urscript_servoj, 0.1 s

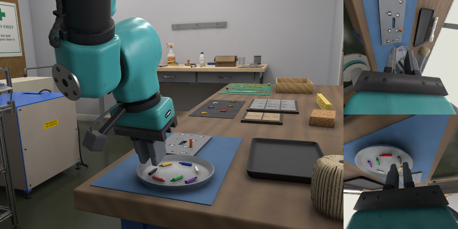R joints -22 44 118 -74 22 79, 619 -11 42, 32 7 -94, -18 98 1, 14. L joints -10 40 90 29 29 -2, 710 95 126, 36 -58 -73, 12 -75 65, 22. Camera 249 -349 224, 77 60 -22, 62 -79 -2
servoj([-0.3833, 0.7594, 2.0574, -1.2995, 0.3867, 1.3802]) # right
rq_move(218) # right
servoj([-0.1658, 0.7014, 1.5656, 0.5040, 0.5038, -0.0393]) # left
rq_move(196) # left

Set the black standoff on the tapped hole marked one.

servoj([-0.3798, 0.7696, 2.0494, -1.3069, 0.3852, 1.3851]) # right
